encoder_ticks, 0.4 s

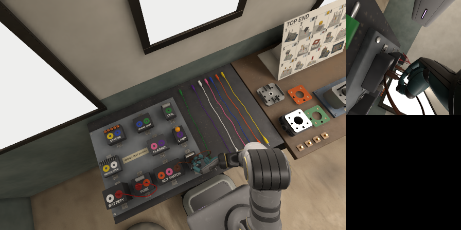R joints 14 36 -17 140 -95 -89 -68, 363 55 82, 81 48 -33, -47 88 11, 0, tips 14 31 91, 16 44 92, 5 37 62. Torso joints 583. Base. Camera 282 130 901, 35 -11 -93, -45 -89 -6
2202,2458,1858,3638,964,1039,1269,0,14,31,91,16,44,92,5,37,62,583,0,0,2048

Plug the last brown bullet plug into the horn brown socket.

2206,2492,1865,3624,972,1038,1249,1,15,36,87,17,38,88,5,37,59,583,0,0,2048
